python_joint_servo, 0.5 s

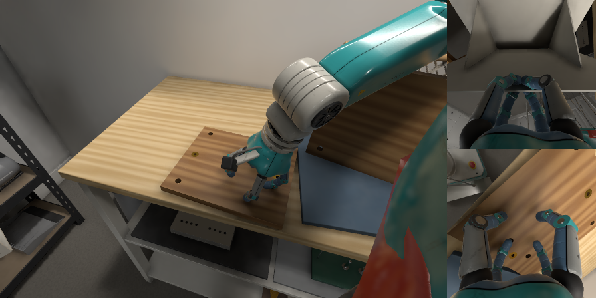R joints 16 65 -63 126 -155 65 -50, 293 -303 32, 29 4 -96, 51 -85 12, 65, tips 0 -39 123, 39 0 123, 0 39 123, -33 0 122. L joints 74 59 -57 99 -86 101 7, 463 265 339, -5 1 -100, 68 -74 -4, 2, tips 0 9 121, 8 0 122, 0 -7 122, -7 0 122. Torso joints 569. Base. Head -46 42. Camera 135 -59 370, 52 -53 -67, -72 -70 0
right.servo_j([0.286, 1.129, -1.102, 2.202, -2.699, 1.129, -0.864])
right.gripper.move(0.065)
right.move_thumb(0.000, -0.039, 0.123)
right.move_index(0.039, 0.000, 0.123)
right.move_middle(0.000, 0.039, 0.123)
right.move_ring(-0.033, 0.000, 0.122)
left.servo_j([1.293, 1.035, -1.001, 1.721, -1.508, 1.768, 0.126])
left.gripper.move(0.002)
left.move_thumb(0.000, 0.009, 0.121)
left.move_index(0.008, 0.000, 0.122)
left.move_middle(0.000, -0.007, 0.122)
left.move_ring(-0.007, 0.000, 0.122)
torso.move(0.569)
base.move(0.000, 0.000, 0.000)
head.move(-0.801, 0.733)

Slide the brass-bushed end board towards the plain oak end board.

right.servo_j([0.294, 1.166, -1.087, 2.275, -2.668, 1.185, -0.844])
right.move_thumb(0.000, -0.039, 0.124)
right.move_index(0.040, 0.000, 0.123)
right.move_middle(0.000, 0.040, 0.123)
right.move_ring(-0.062, 0.000, 0.122)
left.servo_j([1.271, 1.085, -0.988, 1.762, -1.492, 1.762, 0.174])
left.gripper.move(0.000)
left.move_thumb(0.000, -0.005, 0.112)
left.move_index(-0.019, -0.009, 0.100)
left.move_middle(-0.001, 0.021, 0.099)
left.move_ring(0.018, -0.009, 0.101)
head.move(-0.800, 0.733)
